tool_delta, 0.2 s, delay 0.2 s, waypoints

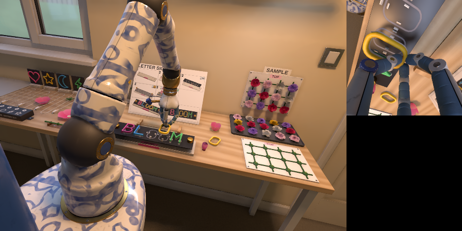R 9 460 756, -1 100 -2, 23 2 97, 6, tips 0 -12 147, 9 5 145, -9 5 145. Base. Camera 550, 4 48 88, 100 -8 0

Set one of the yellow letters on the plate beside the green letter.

R501500514500501498494t500513493i494491495m507491495 B500500500
